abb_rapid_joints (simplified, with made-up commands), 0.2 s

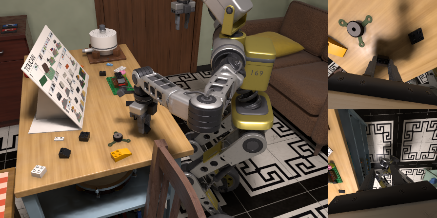R joints 121 77 -82 128 -58 115 -72, 270 -300 1026, 0 0 -100, -76 -65 0, 42. L joints 124 79 -125 129 -87 85 28, 324 312 852, 0 0 -100, -34 -94 0, 31. Torso joints 301. Base. Camera 127 1110 1509, 13 -81 -57, -98 -17 2
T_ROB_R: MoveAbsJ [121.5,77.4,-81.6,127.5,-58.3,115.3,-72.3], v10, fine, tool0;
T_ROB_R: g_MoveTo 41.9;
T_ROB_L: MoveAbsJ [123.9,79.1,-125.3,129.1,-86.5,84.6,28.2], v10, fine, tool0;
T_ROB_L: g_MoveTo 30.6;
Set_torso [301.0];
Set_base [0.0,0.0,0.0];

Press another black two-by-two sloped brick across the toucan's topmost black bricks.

T_ROB_L: MoveAbsJ [125.9,75.9,-121.7,123.5,-81.2,88.5,20.4], v200, fine, tool0;
T_ROB_L: g_MoveTo 18.6;
